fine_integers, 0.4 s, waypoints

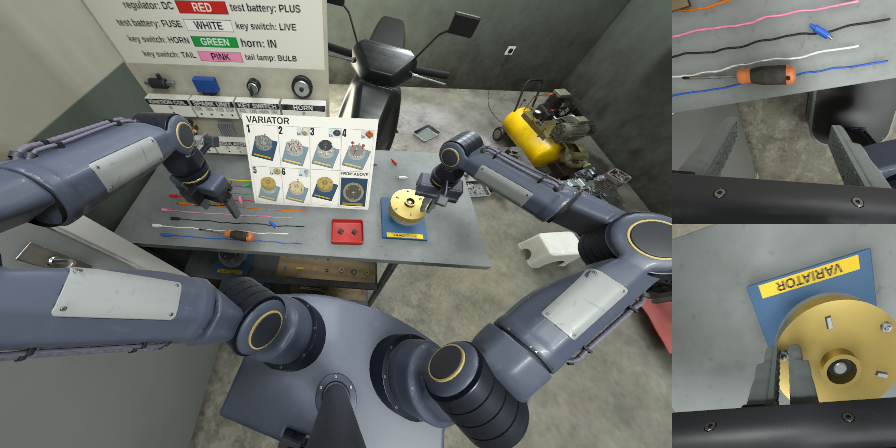R 504 -131 109, 0 0 -100, -2 100 0, 8. L 273 403 202, 0 0 -100, -3 -100 0, 80. Base. Head 17 59. Camera 38 20 677, 50 15 -85, 29 -96 0
50421,-13075,10916,298,-31412,-58,777,27283,40315,20197,-31394,475,-1,8015,0,0,0,2929,10223

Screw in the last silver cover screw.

50319,-13083,10854,-9888,-29826,-65,0,27280,40314,20203,-31394,475,-3,8014,0,-3,-5,2924,10221
